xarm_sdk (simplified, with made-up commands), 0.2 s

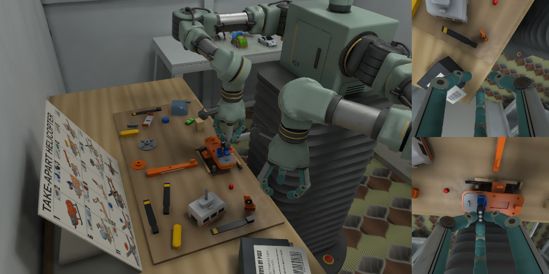R 374 46 112, 0 -1 -100, -43 -90 1, 11, tips 0 -14 147, 13 7 146, -11 6 146. L 364 316 157, 1 0 -100, -56 -83 0, 38, tips 0 27 147, 23 -14 147, -23 -13 147. Base. Camera 734 745 686, -31 -75 -58, -93 37 2
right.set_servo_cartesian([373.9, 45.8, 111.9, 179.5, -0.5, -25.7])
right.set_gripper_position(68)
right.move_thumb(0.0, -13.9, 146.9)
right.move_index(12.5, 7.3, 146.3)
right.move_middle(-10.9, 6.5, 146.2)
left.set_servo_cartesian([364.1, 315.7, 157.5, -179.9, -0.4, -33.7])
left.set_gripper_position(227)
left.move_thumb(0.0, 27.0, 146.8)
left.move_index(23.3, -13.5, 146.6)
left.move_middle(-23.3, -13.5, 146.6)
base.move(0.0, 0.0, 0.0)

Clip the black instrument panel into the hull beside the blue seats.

right.set_servo_cartesian([377.3, 74.2, 89.9, 180.1, -0.6, -28.6])
right.set_gripper_position(0)
right.move_thumb(0.0, -8.7, 144.7)
right.move_index(7.6, 1.4, 142.9)
right.move_middle(-9.4, 5.4, 146.0)
left.set_servo_cartesian([364.2, 315.2, 157.6, -179.8, -0.4, -33.8])
left.set_gripper_position(228)
left.move_thumb(0.0, 27.4, 147.1)
left.move_index(22.9, -13.7, 146.7)
left.move_middle(-22.9, -13.6, 146.7)
base.move(0.1, 0.1, 0.0)
